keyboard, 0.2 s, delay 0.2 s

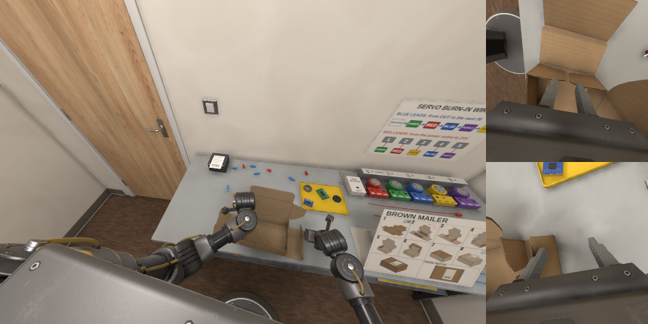R 327 776 285, 11 89 44, 97 0 -24, 80. L 8 762 332, 0 100 0, 23 0 97, 33. Base. Camera 1642, 0 71 70, 100 0 0

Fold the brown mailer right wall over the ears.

R> d3 f14 s1
